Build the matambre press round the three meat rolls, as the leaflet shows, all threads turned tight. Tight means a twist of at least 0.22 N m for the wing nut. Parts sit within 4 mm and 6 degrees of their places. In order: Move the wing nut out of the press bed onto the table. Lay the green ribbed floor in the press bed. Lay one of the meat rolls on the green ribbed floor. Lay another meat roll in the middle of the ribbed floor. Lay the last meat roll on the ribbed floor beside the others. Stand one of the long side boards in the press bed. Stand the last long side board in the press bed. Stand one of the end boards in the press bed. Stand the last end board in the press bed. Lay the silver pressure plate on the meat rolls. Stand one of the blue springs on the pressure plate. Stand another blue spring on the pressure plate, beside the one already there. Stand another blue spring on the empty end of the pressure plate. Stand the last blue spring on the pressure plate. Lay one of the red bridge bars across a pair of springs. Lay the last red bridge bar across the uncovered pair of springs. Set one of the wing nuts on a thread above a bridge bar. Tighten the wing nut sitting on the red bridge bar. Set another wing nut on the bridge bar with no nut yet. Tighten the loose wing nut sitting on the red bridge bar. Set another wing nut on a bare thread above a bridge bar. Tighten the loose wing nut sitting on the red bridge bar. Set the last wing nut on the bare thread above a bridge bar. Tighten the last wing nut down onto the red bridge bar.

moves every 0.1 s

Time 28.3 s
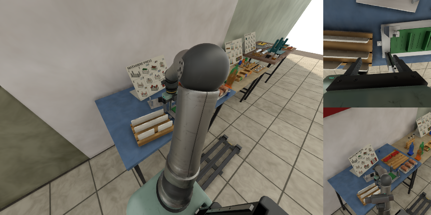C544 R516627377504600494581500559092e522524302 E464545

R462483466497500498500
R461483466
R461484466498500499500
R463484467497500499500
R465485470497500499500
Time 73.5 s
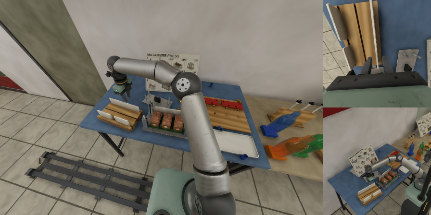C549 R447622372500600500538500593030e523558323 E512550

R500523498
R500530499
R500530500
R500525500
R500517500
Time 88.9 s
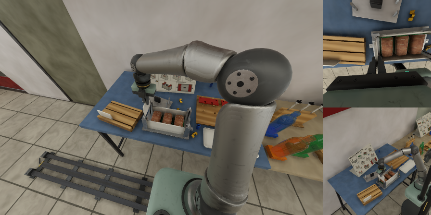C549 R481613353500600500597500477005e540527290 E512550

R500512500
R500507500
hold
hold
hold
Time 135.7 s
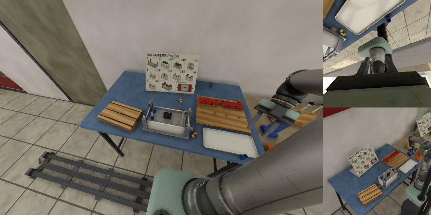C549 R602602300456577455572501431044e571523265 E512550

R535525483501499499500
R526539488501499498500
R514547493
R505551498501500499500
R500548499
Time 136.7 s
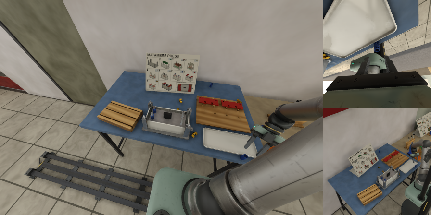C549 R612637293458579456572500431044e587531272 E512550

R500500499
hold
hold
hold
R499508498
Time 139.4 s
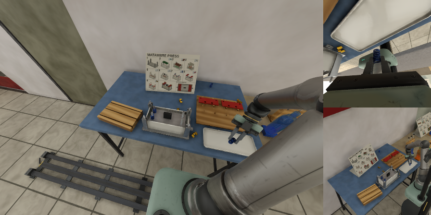C549 R590631307459580456573499431020e578528273 E512550

R458484528
R458484527
R459484527e489498503
R459484527
R459484527
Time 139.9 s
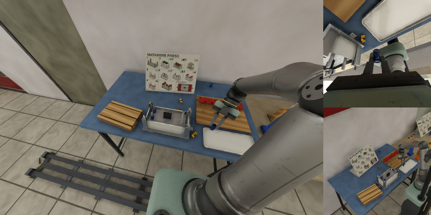C549 R567622322459579456573499431020e570525276 E512550

R459483528
R459484527
R459484527
R458484527
R459485527
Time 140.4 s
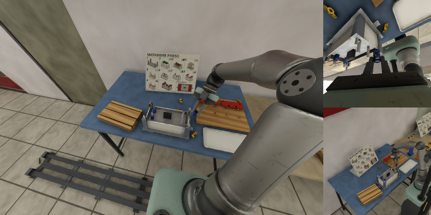C549 R544613337459579456572499431020e565526282 E512550

R463489525
R469495521
R481504512
R493509504
R499507500
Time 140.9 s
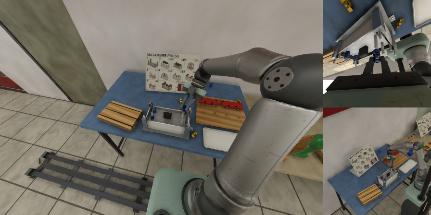C549 R533613345458579456572500431020e563529289 E512550

R501503500
hold
hold
R500500500
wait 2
R500505500
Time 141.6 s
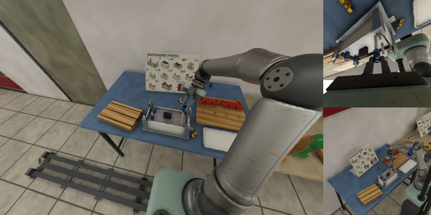C549 R533614345458579456572500431020e563529289 E512550

R499510500
R499510500
R500508500
R500505500
R500502500
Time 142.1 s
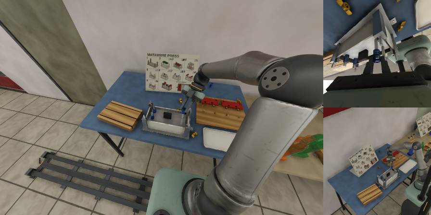C549 R533618345458579456572500431020e564530291 E512550

hold
hold
R500508500
R500517500e508505507
R500522500e509507509
R501521500e506507509
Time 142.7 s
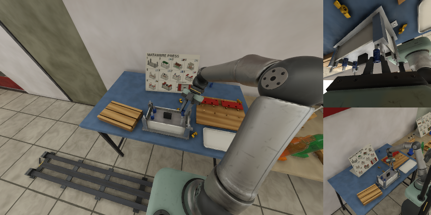C549 R533625345458579456572500431020e566532293 E512550

R500517500e503505507
R500511500
R500505500
hold
hold
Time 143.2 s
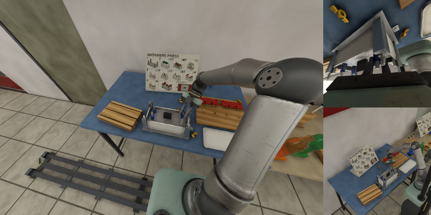C549 R533630345458579456572500431020e567534296 E512550

R500500500500500500510
hold
hold
hold
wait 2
R501488502
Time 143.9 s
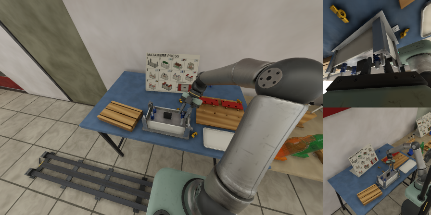C549 R533630345458579456572500431030e567534295 E512550

R505475506501500500513
R512469514503500498500
R520469524506500495500
R527477533509500491500
R532488539511500489500
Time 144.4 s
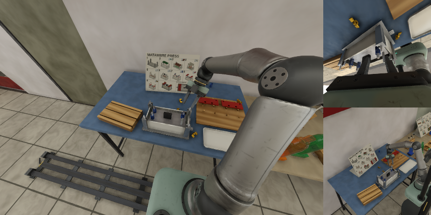C549 R541615355465586463572500431043e566531293 E512550

R534496543511500489500
R535500543512500489500
R535502543512500488500
R536502544512500488500
R535502545513500488500
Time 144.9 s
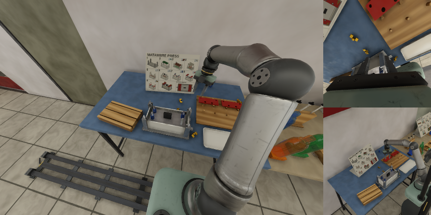C549 R561614378484597483572500431043e567536300 E512550

R536502545513500488500
R535502544513500488500
R535502544513500488500e505514516
R535501544513500488500
R536501545513500488500
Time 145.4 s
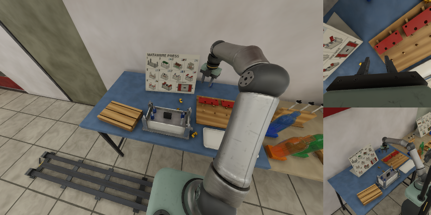C549 R580614402506600506572500431043e568544309 E512550

R536500545512500488500
R536501545512500488500
R535505544513499488500
R534509543514499488500
R531519540514500487500
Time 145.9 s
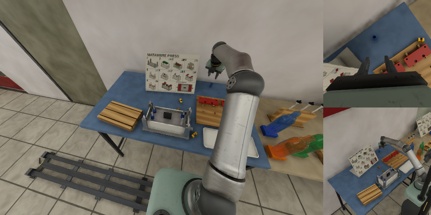C549 R600616426527592529572500431043e569556320 E512550

R527528536513500488500
R522532529511500490500
R518531522509500492500
R511525514506500495500
R505517506
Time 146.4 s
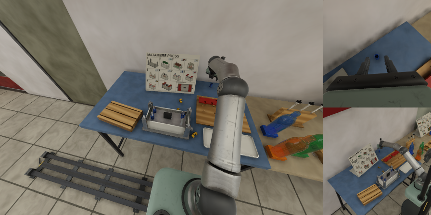C549 R611630440542580544572500431043e568567328 E512550

R502510502
hold
hold
hold
hold
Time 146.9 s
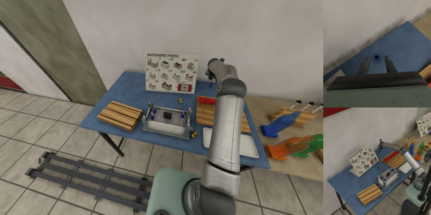C549 R612633441542579544572500431043e568568328 E512550

R501508503
R503517506
R505523508
R505523507
R505523506
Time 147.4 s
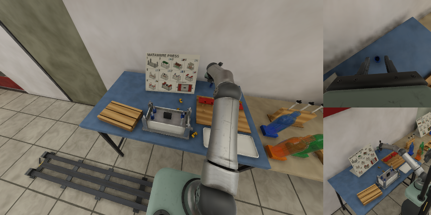C549 R614643444542579544572500431043e569575332 E512550

R505521506
R504516504
R503511503
hold
hold
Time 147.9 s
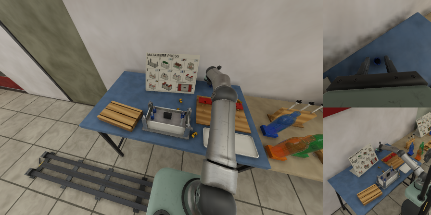C549 R615649446542579544572500431043e570582334 E512550

R500500500500500500460
R500501500500500500460
R500500500500500500469
hold
R500500500
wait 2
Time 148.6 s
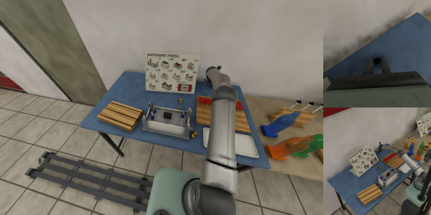C549 R615649446542579544572500431020e570582334 E512550

R497487497
R494473493
R490460487500504500500e495469488
R488456482499508500500
R487452480499510500500
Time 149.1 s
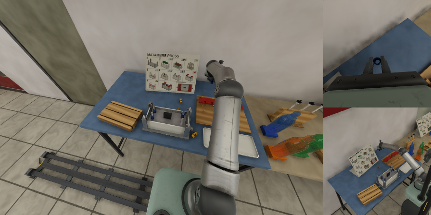C549 R611634441545579542568500427020e567569329 E512550

R485452479500511500500
R483456475500512500500
R479461470499512500500
R475471465499512500500
R471480460500512500500
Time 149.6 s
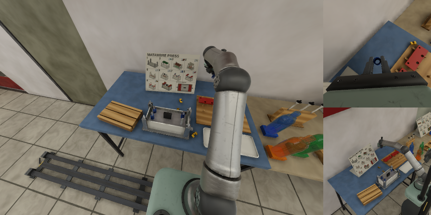C549 R601612425553579531551500414020e556550319 E512550

R469489457500512500500
R468496456499511500500
R467500456499511500500
R467501455499511500500e485479474
R468501455499511501500
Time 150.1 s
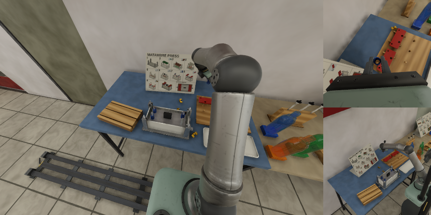C549 R583609401558579520532500405020e545535304 E512550

R468501456500511501500
R466501455500511500500
R466501455499511500500
R467500455499511500500
R467500456499511500500
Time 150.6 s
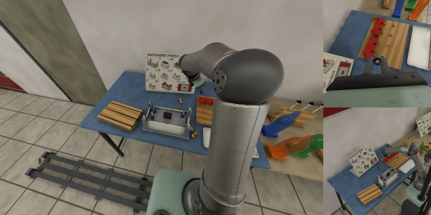C549 R565609377561579508512501401020e538527289 E512550

R467501455499511501500
R467501455499511501500
R466500455499511500500
R466500456499511500500
R466501456499511500500
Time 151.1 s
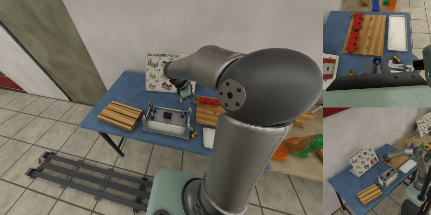C549 R547609353561579496492500400020e535523277 E512550

R467502456499511500500
R469504460500510500500
R474507466500508500500
R484511480499505501500
R493513493
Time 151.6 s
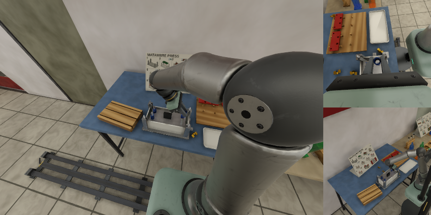C549 R533611334559579486477500403020e533521271 E512550

R498509499
hold
R500501500
hold
hold
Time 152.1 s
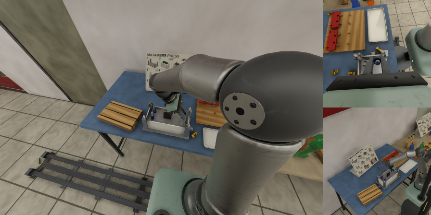C549 R533614334559579485476500403020e533521272 E512550

hold
hold
R500504500
R499509500501500499500
R499510500
R500509500
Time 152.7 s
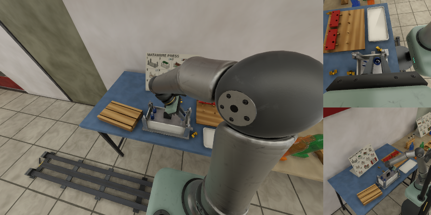C549 R533617334560579486476501403020e532522274 E512550

hold
hold
hold
R500509500
R500518500
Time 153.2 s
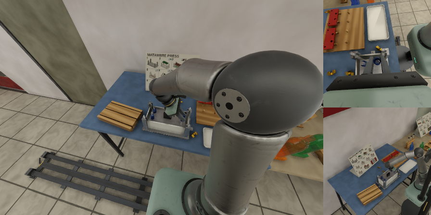C549 R533621333560579486476501403020e532522275 E512550

R500522500
R500521500
R500516500
R499510500
R499505500
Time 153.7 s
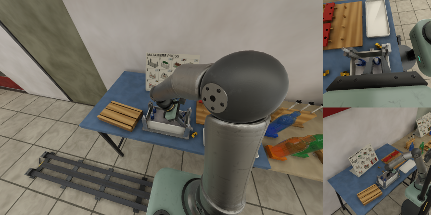C549 R533630333560579486476501403020e529524280 E512550

hold
hold
hold
R500500500500500500510
hold
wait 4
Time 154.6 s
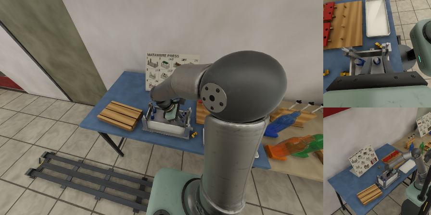C549 R533630333560579486476501403030e529525281 E512550

R498487501
R497474502500500501540
R504464505500500502500
R515461510500500504531
R527465515501500506500
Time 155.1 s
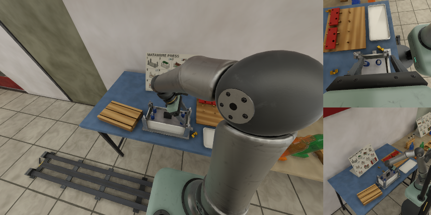C549 R535615336557581486477500403079e533522273 E512550

R537473518502500507500
R543485521502501507500
R546493522502500507500
R546498522502500507500
R546500521502500507500
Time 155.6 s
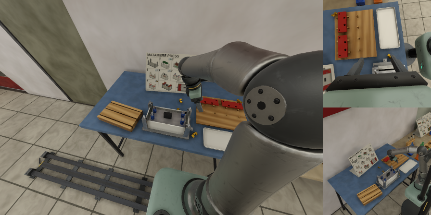C549 R558607347544589489476500403079e540520271 E512550

R547501522502500506500
R547501522502500507500
R547501522502500507500
R547501522502500507500
R546501522502500507500
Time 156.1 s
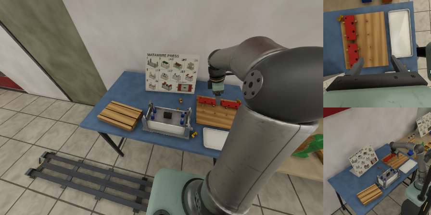C549 R584608359532594492476500403079e547523280 E512550

R546501522502500507500
R547501522502501507500
R547501522502501507500
R546502522503500507500
R545505522503500507500
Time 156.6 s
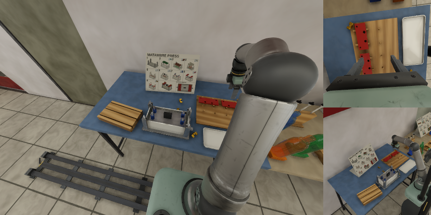C549 R610609371518598495475500403079e559532295 E512550

R543513521502500507500
R540523520502500507500
R535532517502500508500
R528539514503500507500
R521541511502500506500
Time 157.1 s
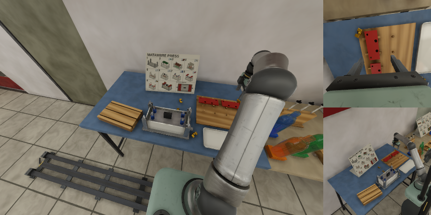C549 R630623381504600498475500403079e577548309 E512550

R515537507501501504500
R508529504501500502500
R501518501
R499508500
hold
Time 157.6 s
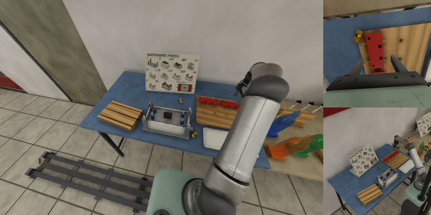C549 R634636383500600500475500403079e582555313 E512550

hold
hold
hold
R500511501500499500500
R500523503500498500500e506508503
R500530503500498500500
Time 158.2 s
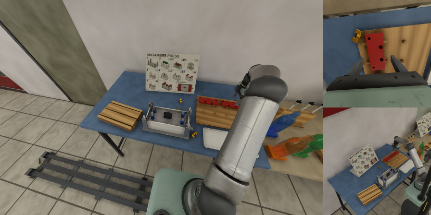C549 R634641384500600500476500403079e583556314 E512550

R500530501
R499524500
R500517500
R500508500
hold
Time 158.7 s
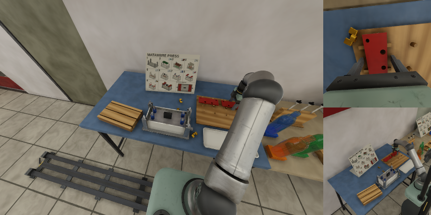C549 R634652384500600500477500403079e585560316 E512550

R500500500
R500500500500500500460
R500500500500500500460
R500500500500500500460
R500500500500500500490
R500500500500500500490
R500500500500500500490
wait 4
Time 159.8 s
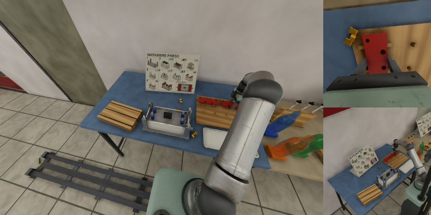C549 R634652384500600500477500403058e585560316 E512550

R499486500
R496471499500499500500
R488459497500494500500
R479455495500488500500
R473453494500485500500
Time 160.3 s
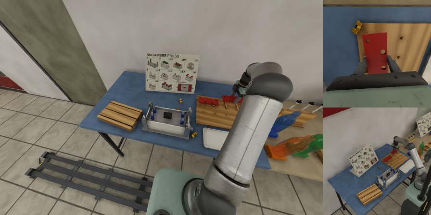C549 R628633383500600500489500401058e580551311 E512550

R469454493500485500500
R464460493499485500500
R459467491499484500500
R453477490500484501500
R450485489500484501500
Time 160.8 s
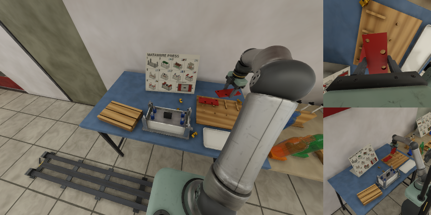C549 R605616378500600500519500402058e568537300 E512550

R448492488500485500500
R447497488500486500500
R447499488500486500500
R447500489499485500500
R447500488499485500500
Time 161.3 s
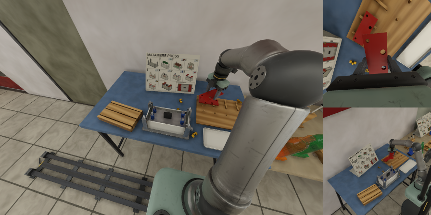C549 R576615371501600500546500411058e557528289 E512550

R447499488500486501500
R447499488500486501500
R447499488500486500500
R446499489500485500500
R447499488500485500500
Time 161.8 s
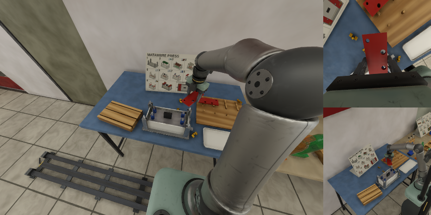C549 R546615365500600500569500428058e548524281 E512550

R447500488499486500500
R446499488499486501500
R447499489500486501500
R448500488500486500500
R447500488500485500500
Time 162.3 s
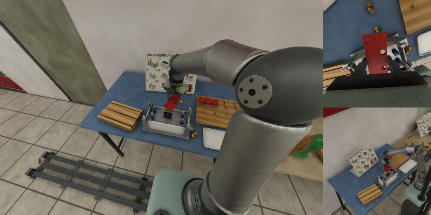C549 R517615359500600500586500449058e542523278 E512550

R446500488500485501500
R447499488500486501500
R448500488500486500500
R453504490500487500500
R460508492500489500500
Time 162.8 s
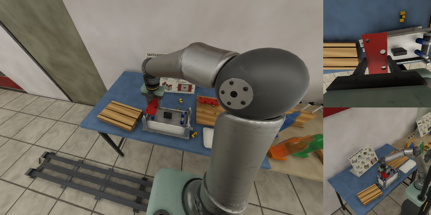C549 R489616353500600500596500473058e535524281 E512550

R477511495500493500500
R491512498e500503508
R499508500500500501500
hold
hold
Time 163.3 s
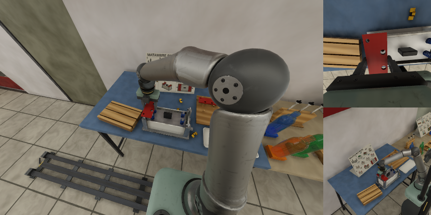C549 R485620352500600500597500477058e534526285 E512550

hold
hold
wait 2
R500504499
R501509498501500501500
R501512499
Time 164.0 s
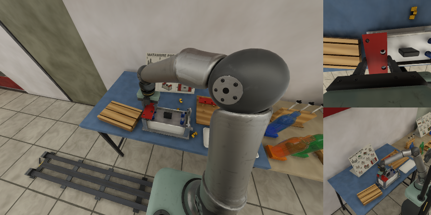C549 R485623351499600501597501477058e534526285 E512550

R500512499
R500512500
R500509500
R500504500
hold
hold
